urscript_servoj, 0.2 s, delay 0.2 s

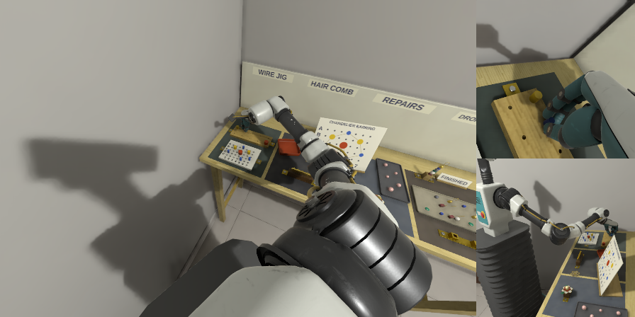R joints 19 53 78 -145 57 -158, 537 -514 881, 12 -7 -99, 87 -47 14, 2, tips 15 37 125, 25 55 126, 7 55 126, -10 40 66, -21 39 59. Torso joints 340. Base. Head -40 49. Camera 70 -56 1436, 47 -42 -77, -64 -76 2
servoj([0.3388, 0.9220, 1.3593, -2.5357, 0.9950, -2.7618])
rq_move(249)
set_thumb([0.015, 0.037, 0.125])
set_index([0.025, 0.055, 0.126])
set_middle([0.007, 0.055, 0.126])
set_ring([-0.010, 0.040, 0.066])
set_little([-0.021, 0.039, 0.059])
set_torso([0.340])
set_base([0.000, 0.000, 0.0000])
set_head([-0.7008, 0.8490])

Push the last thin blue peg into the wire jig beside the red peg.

servoj([0.3388, 0.9315, 1.3708, -2.5295, 1.0062, -2.7559])
rq_move(255)
set_thumb([0.016, 0.048, 0.122])
set_index([0.023, 0.050, 0.125])
set_middle([0.006, 0.050, 0.124])
set_ring([-0.010, 0.040, 0.063])
set_little([-0.020, 0.039, 0.056])
set_base([0.000, 0.000, 0.0001])
